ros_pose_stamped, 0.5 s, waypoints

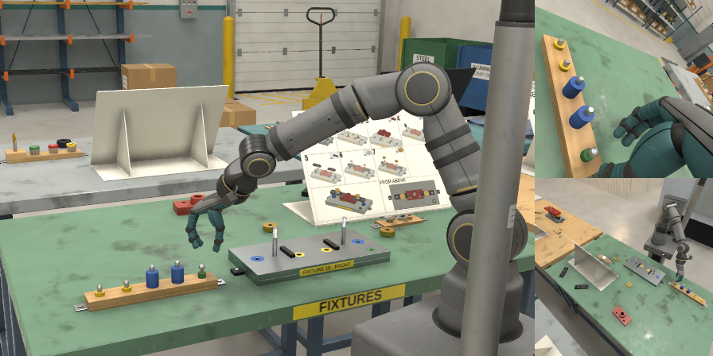R 482 290 90, -1 0 -100, 91 41 -1, 30, tips 13 18 105, 20 60 105, 5 61 105. Base. Camera -581 907 578, 78 -56 -28, -58 -82 2
pose: {position: {x: 0.4816, y: 0.2899, z: 0.0898}, orientation: {x: -0.544, y: -0.839, z: 0.005, w: 0.003}}
gripper: {position: 0.0300}
thumb: {thumb_x: 0.0127, thumb_y: 0.0178, thumb_z: 0.1047}
index: {index_x: 0.0198, index_y: 0.0603, index_z: 0.1051}
middle: {middle_x: 0.0052, middle_y: 0.0605, middle_z: 0.1049}
base: {forward: 0.0000, left: 0.0000, turn_left: 0.000}

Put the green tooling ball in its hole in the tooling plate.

pose: {position: {x: 0.4874, y: 0.2986, z: 0.0749}, orientation: {x: -0.543, y: -0.840, z: 0.002, w: -0.001}}
gripper: {position: 0.0294}
thumb: {thumb_x: 0.0128, thumb_y: 0.0180, thumb_z: 0.1040}
index: {index_x: 0.0198, index_y: 0.0607, index_z: 0.1056}
middle: {middle_x: 0.0052, middle_y: 0.0598, middle_z: 0.1049}
